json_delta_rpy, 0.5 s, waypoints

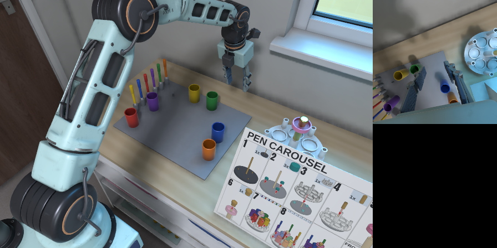R 702 -33 202, 24 -3 -97, -10 -100 1, 58. Base. Camera -7 -331 822, 53 40 -74, 57 -82 -4

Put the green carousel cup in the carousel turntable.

{"arm": {"position": {"x": 14.5, "y": 96.7, "z": -58.1}, "rotation": {"roll": 0.0, "pitch": -1.1, "yaw": 5.1}, "grip": 0.43}}
